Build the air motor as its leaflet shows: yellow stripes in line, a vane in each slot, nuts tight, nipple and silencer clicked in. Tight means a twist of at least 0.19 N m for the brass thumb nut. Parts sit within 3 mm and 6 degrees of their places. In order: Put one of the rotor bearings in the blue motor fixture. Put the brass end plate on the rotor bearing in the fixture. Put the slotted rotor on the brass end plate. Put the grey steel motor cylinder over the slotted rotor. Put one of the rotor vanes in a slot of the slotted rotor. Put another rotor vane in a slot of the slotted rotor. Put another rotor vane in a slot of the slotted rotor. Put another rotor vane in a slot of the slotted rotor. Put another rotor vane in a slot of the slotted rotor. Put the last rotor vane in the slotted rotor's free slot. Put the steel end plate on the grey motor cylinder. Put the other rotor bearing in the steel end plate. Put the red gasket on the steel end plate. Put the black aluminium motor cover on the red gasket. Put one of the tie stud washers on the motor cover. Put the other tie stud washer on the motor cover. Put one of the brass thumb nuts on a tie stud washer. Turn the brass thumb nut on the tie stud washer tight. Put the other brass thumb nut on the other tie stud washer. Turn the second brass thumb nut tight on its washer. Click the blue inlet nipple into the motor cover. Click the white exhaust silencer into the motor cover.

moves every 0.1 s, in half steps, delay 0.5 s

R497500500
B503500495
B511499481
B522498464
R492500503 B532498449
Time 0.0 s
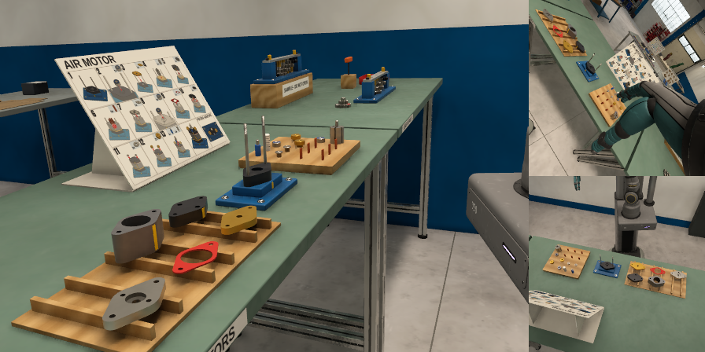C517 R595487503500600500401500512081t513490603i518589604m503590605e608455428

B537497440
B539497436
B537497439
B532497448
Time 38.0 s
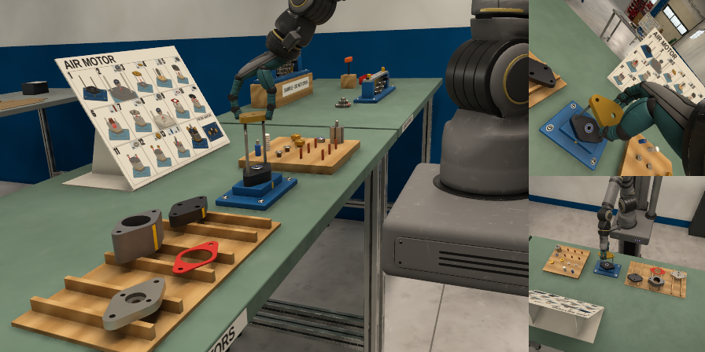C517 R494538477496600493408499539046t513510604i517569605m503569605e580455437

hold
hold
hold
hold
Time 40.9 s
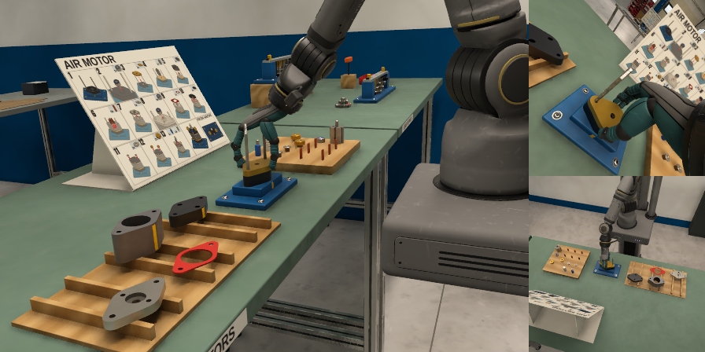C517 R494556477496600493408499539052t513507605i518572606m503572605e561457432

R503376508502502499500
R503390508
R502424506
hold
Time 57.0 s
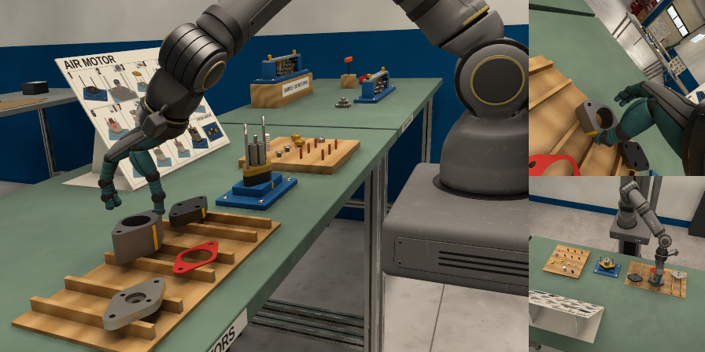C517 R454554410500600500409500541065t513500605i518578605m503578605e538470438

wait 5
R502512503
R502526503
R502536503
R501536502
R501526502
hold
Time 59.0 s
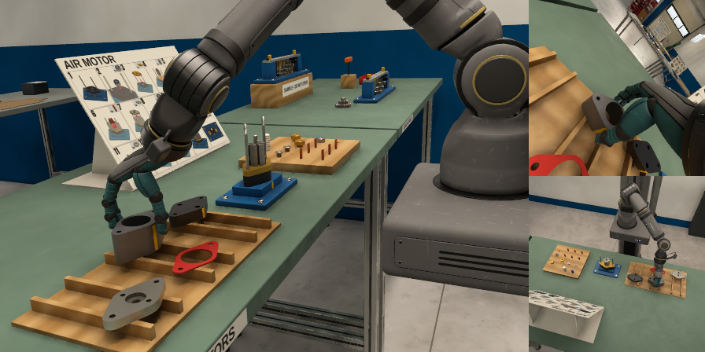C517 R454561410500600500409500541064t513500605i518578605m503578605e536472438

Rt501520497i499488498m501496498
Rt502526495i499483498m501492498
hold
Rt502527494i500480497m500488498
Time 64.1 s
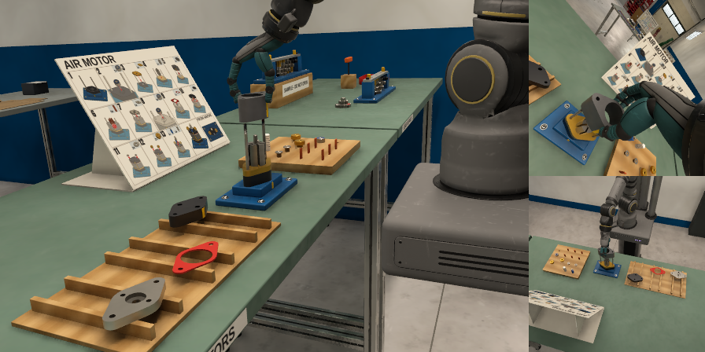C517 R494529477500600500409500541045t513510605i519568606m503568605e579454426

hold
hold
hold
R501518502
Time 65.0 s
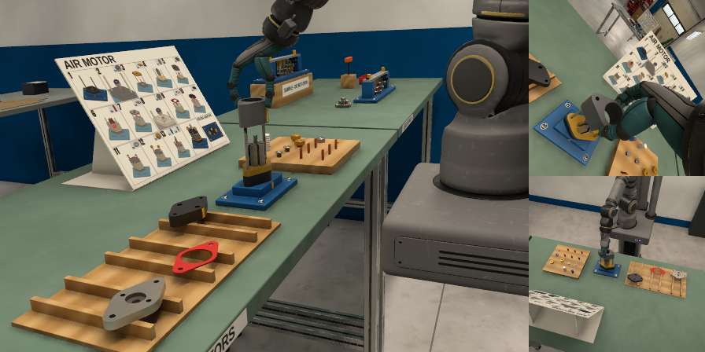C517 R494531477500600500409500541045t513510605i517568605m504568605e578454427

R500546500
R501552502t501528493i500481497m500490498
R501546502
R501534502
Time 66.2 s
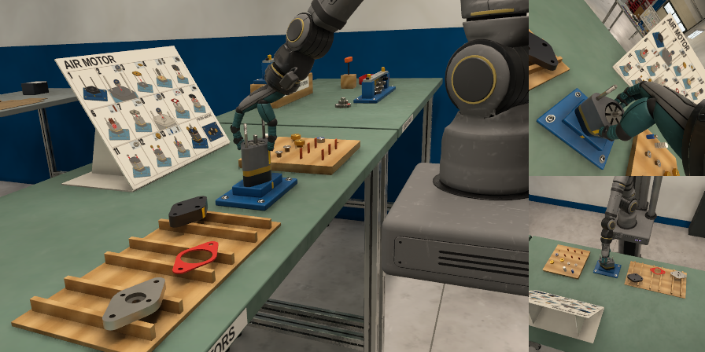C517 R494551477500600500409500541045t513510604i517569605m503568605e571455437

Rt500499500i500501500m500501500
R501490502t500499500i500502500m500502500
R501462502t500499500i500502500m500502500
R501430502t500498500i500502500m500503500
R501410502t500491500i500508500m500507500
R503408500t500494500i500506500m500506500
R501432502i500503500
Rt500501500i500499500
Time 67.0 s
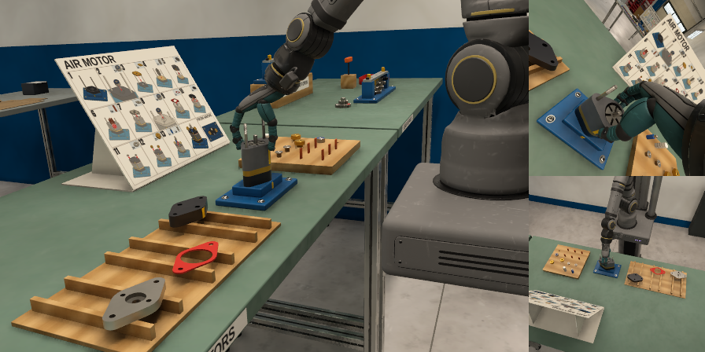C517 R494551477500600500409500541050t513508605i517571606m503570606e572455436

R498486501499500498500t500501500
R498496501m501500500
hold
hold
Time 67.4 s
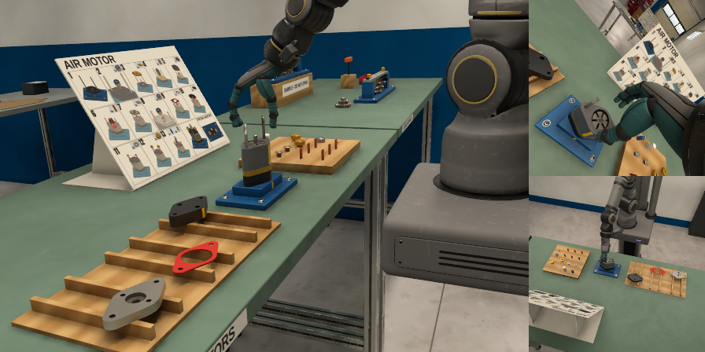C517 R494537477500600500409500541063t513501605i518577606m503576606e577454429

Ri500501500m500499500
Rt500497500i499504500m500489497
Rt500493500i497508500m500471484
Rt500489499i496511498m501465469
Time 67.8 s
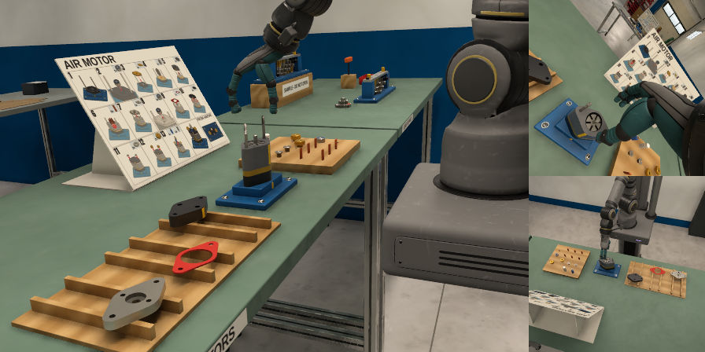C517 R494534477500600500409500541062t513502605i518576606m504577606e578454429

Rt500490499i496508498m502473462
hold
Ri499503499
Rm500499495
hold
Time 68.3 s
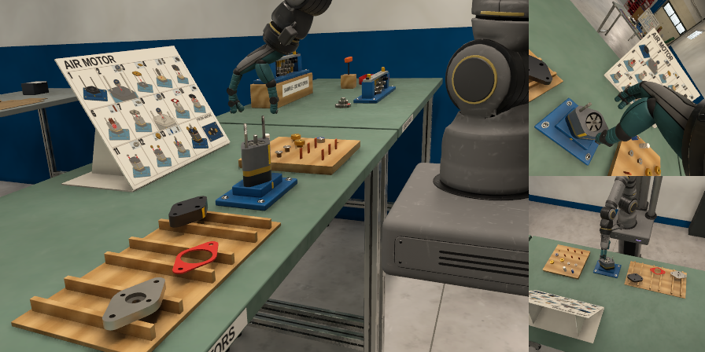C517 R494534477500600500409500541059t513496605i515585605m504549591e577454429

R505496514t500508500i500494501
R517492532t500512497i500489497
R534490565t500515491i500489495
R552494596t500513487i500489488
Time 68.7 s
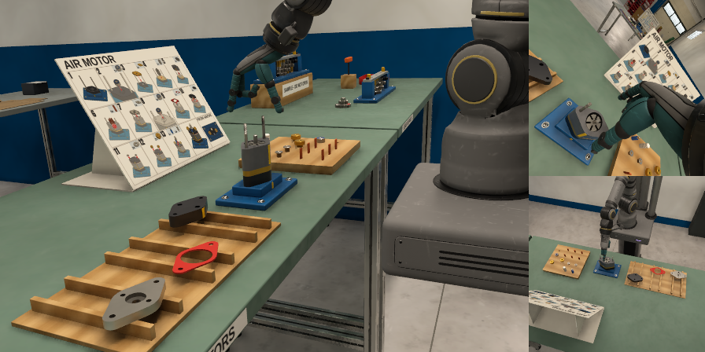C517 R494534477500600500409500541060t513490603i513589604m505537564e577454429

R563510618t500511490i500489489
R569530628t501511494i501490492
R568556624t501510498i501490497
R563582615t501511499i501490499
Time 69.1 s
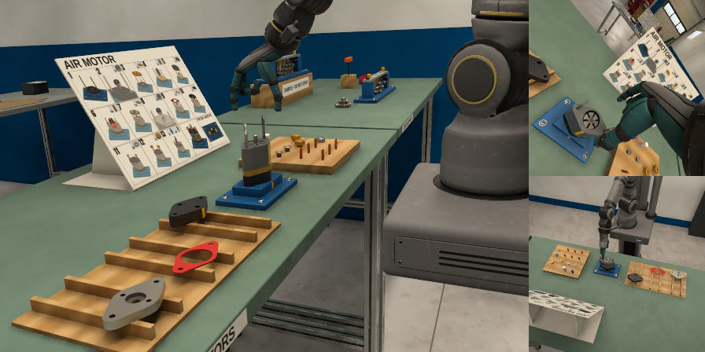C517 R496533481500600500409500541043t513502601i513578602m505537562e578454429

R559600606t501510499i501488500e476526598
R554610599t501506500i501495500
R544604582i501495500
R530590557t500502500i500499500
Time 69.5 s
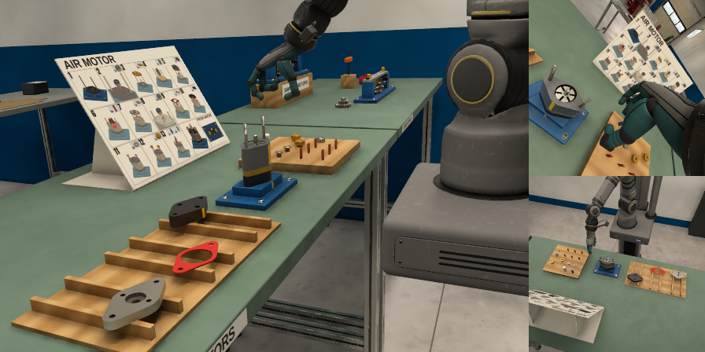C517 R507537500500600499409501541023t514515591i514565591m505537562e574455437

R518566531t499497499i500495499m500500499
Rt500498500i500498500m500500501
R504516505t500501500i500499500m500500501
Rt501506498i501495498m500500499
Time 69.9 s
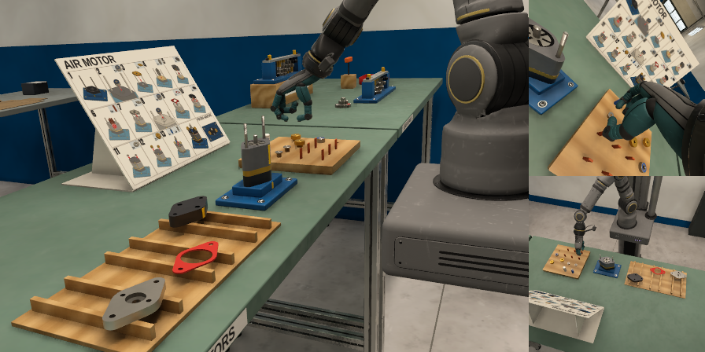C517 R516555518500600499409501541009t515524591i515555591m505537562e570460454

Rt500501500i500500501m500501500
Rt500502499i500498499m500500499
Rt500500501i500502501m500500501
hold
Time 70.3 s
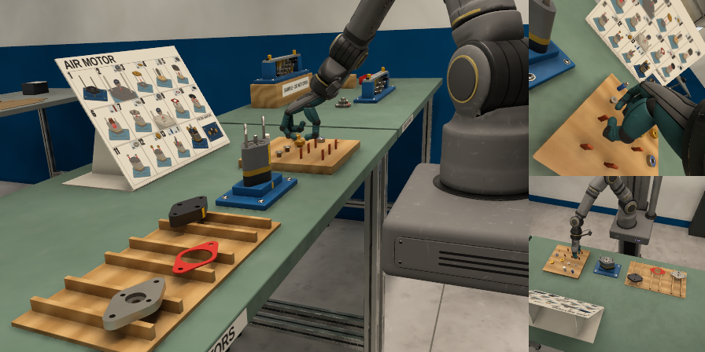C517 R518561521500600500409500541009t514523591i515552591m505536563e570463461

Ri500502501
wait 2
R498512501
R498522501
R498530501
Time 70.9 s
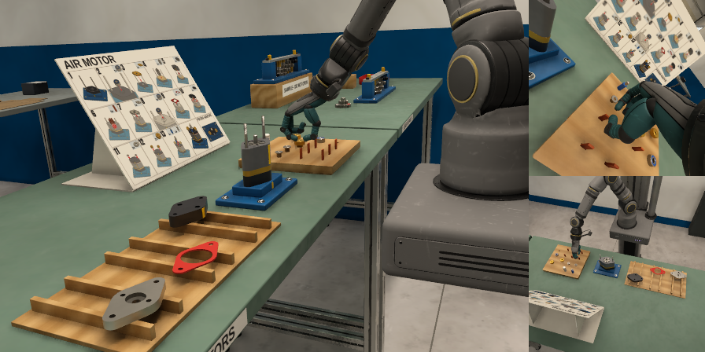C517 R518562521500600500409500541005t515527590i515552592m505537563e570463461

R498530501
R500522500
hold
R500504500
hold
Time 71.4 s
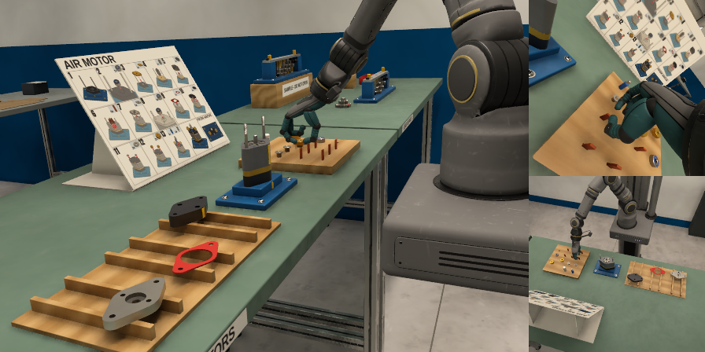C517 R518564521500600500409500541005t515527590i515553592m505537563e570464463

hold
hold
Rt500503500i500497500
Rt500505500i500495500
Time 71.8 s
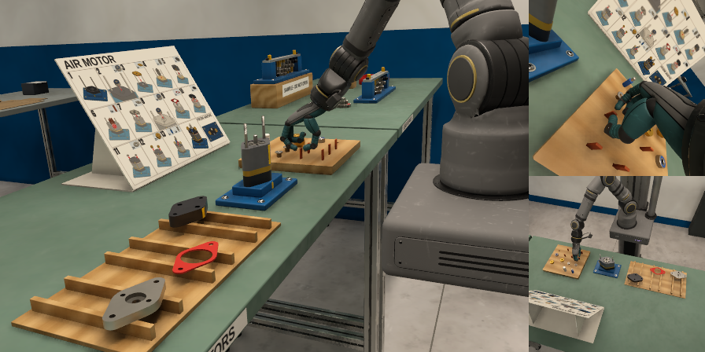C517 R518567521500600500409500541005t515527590i515553592m505537563e570465464

Ri500495500
Ri501495500
Rt500502500i501495500
Rt500502500i501495499
Rt500503500
Rt500500499i500499499
Rt500503498i500497498m500500498
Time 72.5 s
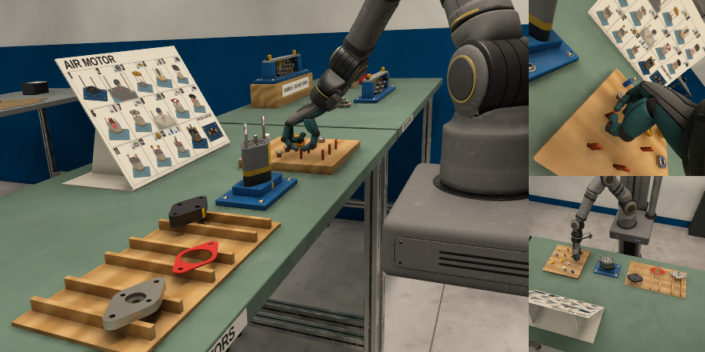C517 R518567521500600500409500541000t515531590i515548592m505537563e570465465

Rt501503497i501496497m500500497
Rt501504498i501495498
Rm500500497
Ri500496498m500500497
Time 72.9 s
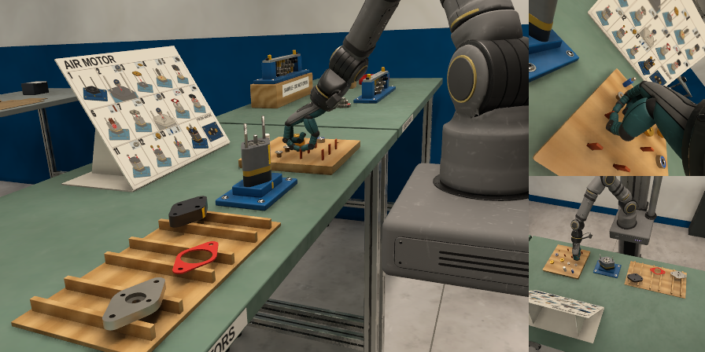C517 R518567521500600500409500541000t515532591i516545592m505537563e570465464

hold
Rt500504498m500500497
hold
hold
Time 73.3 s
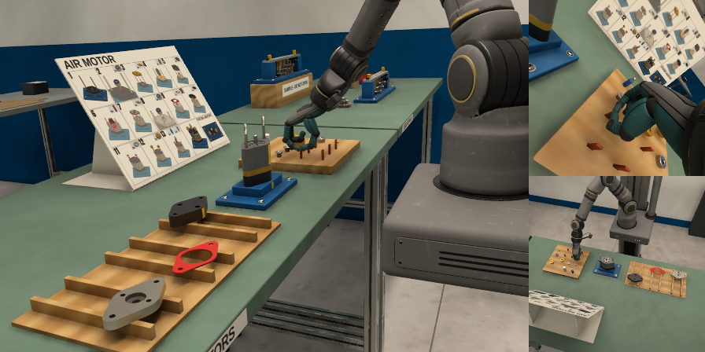C517 R518567521500600500409500541000t515532590i516544592m505537559e570465465

R498474501m500500498
R499446498501500502500
R492412486501496502500
R484390469500490503500m500501498
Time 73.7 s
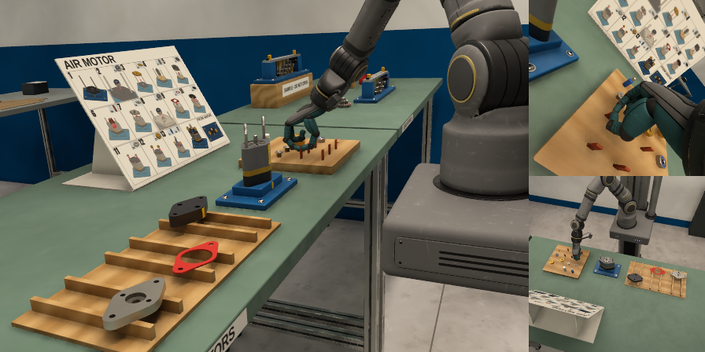C517 R518567521500600500409500541000t515532590i516544592m505537556e570465465

R471382444500480503500
R460380423500472503500
R452384406501468504500
R448390397501464504500
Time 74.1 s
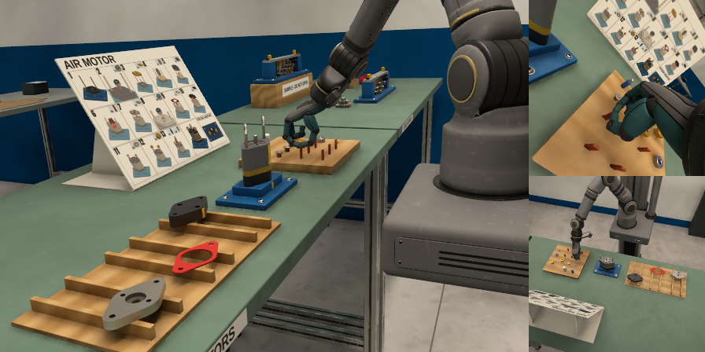C517 R517560520500600500409499541000t515532590i516544592m505537554e570463460

R444408385501460504500
R437432375499456506500
R432460366499452506500
R431486367498452507500
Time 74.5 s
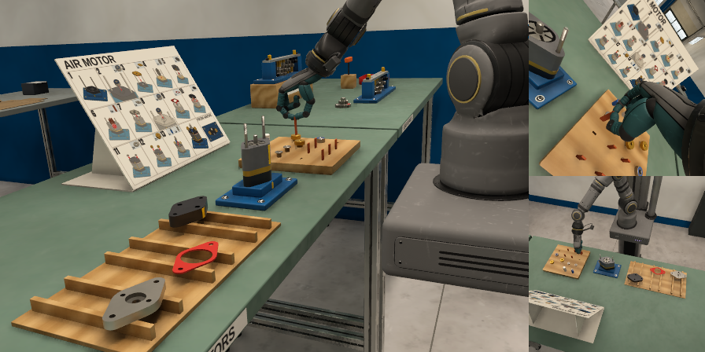C517 R513544512498600501405498531000t515532590i516544592m505538553e573457446

R445518394499460506500
R462542426499472506500
R480556460
R491554482
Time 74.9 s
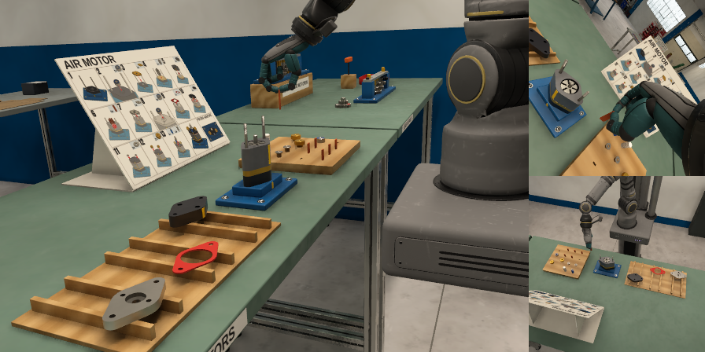C517 R504529493495600501401495509000t515532590i516544592m505538553e576455434

R495538494
hold
hold
hold
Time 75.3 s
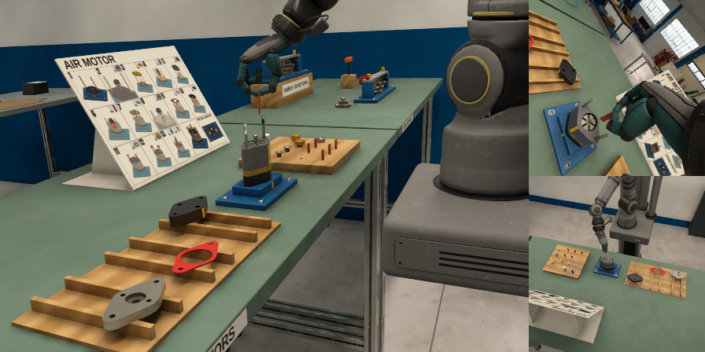C517 R495532476492600499401492489000t515532590i516544592m505538553e575455434

hold
hold
hold
R500500503
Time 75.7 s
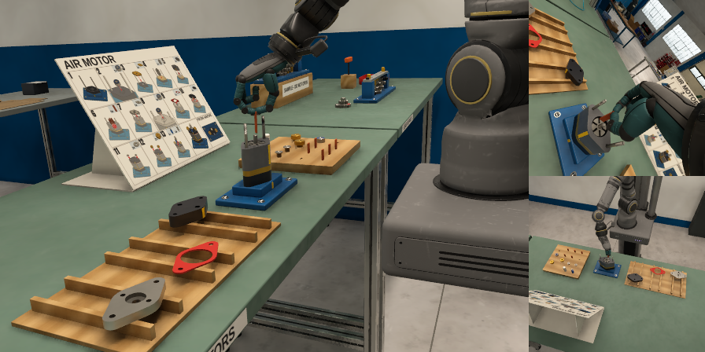C517 R494538475492600499401491487000t515532590i516544592m505538553e574455436

hold
hold
R500500503
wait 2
R500500500498494497500
R500504500496492495500
R503512500
R504520499
R504520499
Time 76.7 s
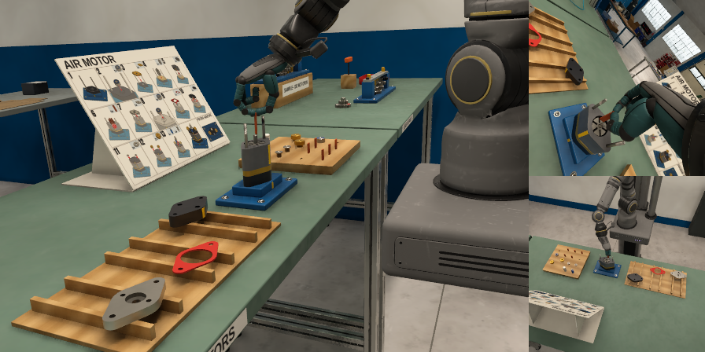C517 R494538475491600499401491487000t515532590i516544592m505538553e574455436

R502518499
R500514500
R497510502502498499500
R497508502
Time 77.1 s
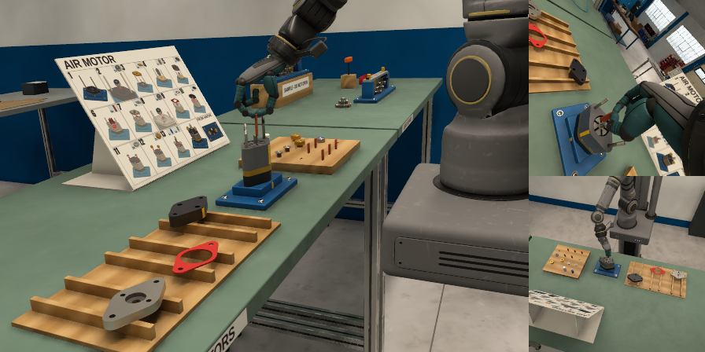C517 R495540475494600497402493484000t515532590i516544592m505538553e573455438

R495506504
R495504504500500500500
R495504504
R498506501
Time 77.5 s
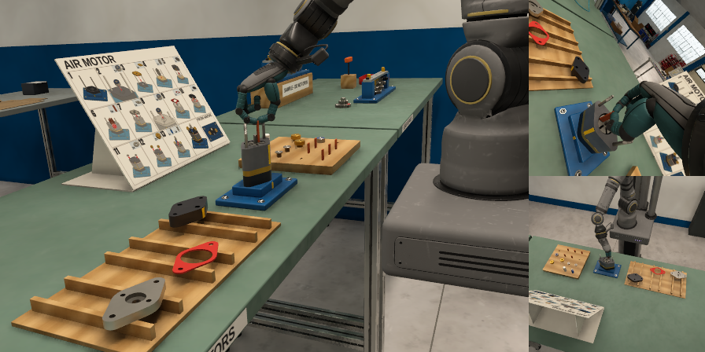C517 R495542475494600497402493484000t515532590i516544592m505538553e572456439

R500506500
R502506499
hold
hold
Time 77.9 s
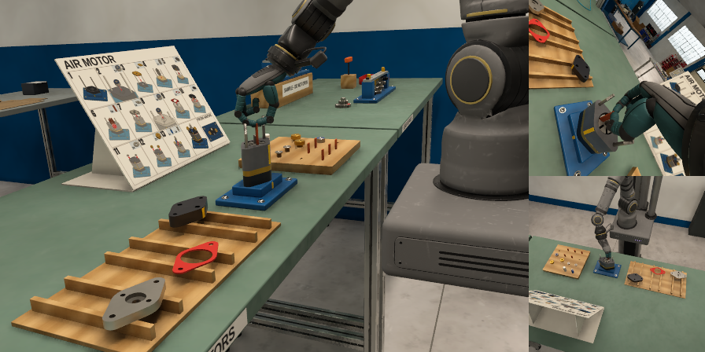C517 R494543475494600498402494483000t515532590i516544592m505538553e571456440

hold
R500508500t501503499
R502518499503500500500t501502499i501497498m500500501
R500526500506500501500i500498499m500500502
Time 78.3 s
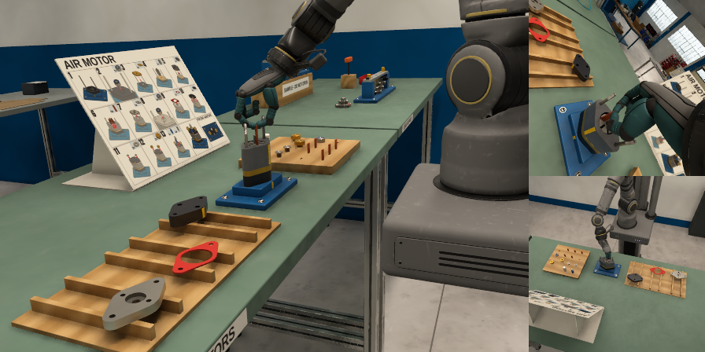C517 R494544475494600498402494483000t515532590i516544592m505538553e571456440

R500530500507500502500t500501499m500499503
R500528500i500499499m500499503
R500524500504500502500m500499503
R500514500503500500500t500501500
Ri500499500m500500502
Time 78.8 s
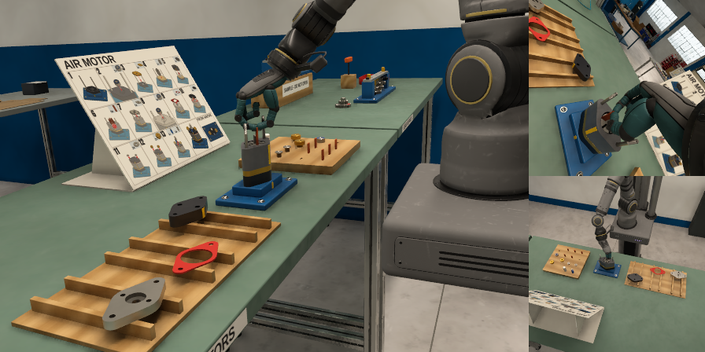C517 R495546475494600498402494483000t515532590i516544592m505538553e571456441

Rm500500502
hold
hold
hold
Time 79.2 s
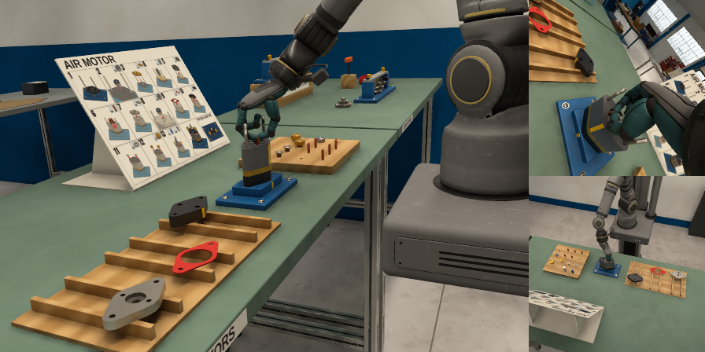C517 R494550475493600501402493483000t515532590i516544591m506537556e570456442

R500498503t500500499i500500499m500500499
R500496503t500499500i500501500
R500490503t500498500i500502500
R500470500t500497500i500503500
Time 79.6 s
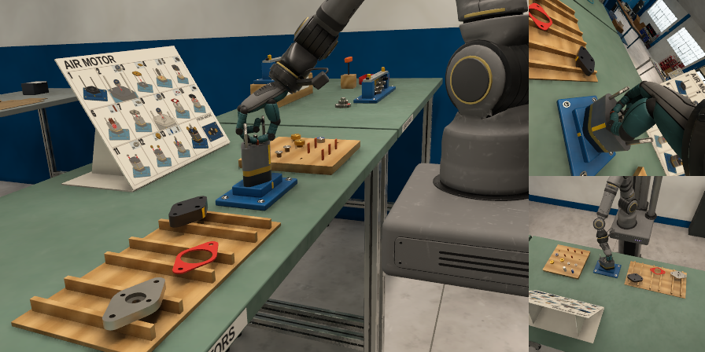C517 R495551475493600502402493483000t515531590i516544592m506536558e570456442

R502446503t500496500i499503500
R513424518499508498500t500496500i499506500m500500502
R530416537499516498500t500498500
R557434570498530497500
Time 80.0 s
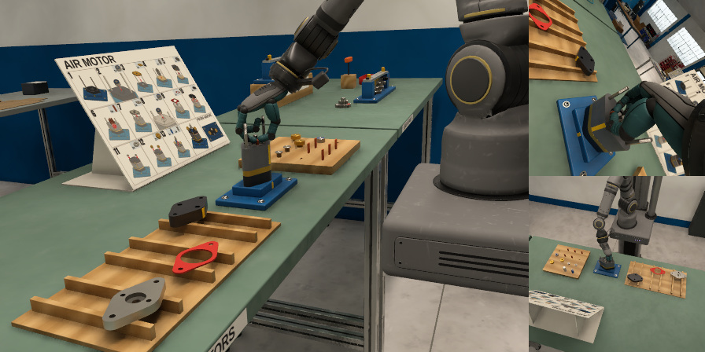C517 R495550475493600502402493483000t515531590i516545592m506536558e570456442

R582466596498540494500m500500502
R595504614498546494500
R599534619498548494500m500500502
R594562612496546495500
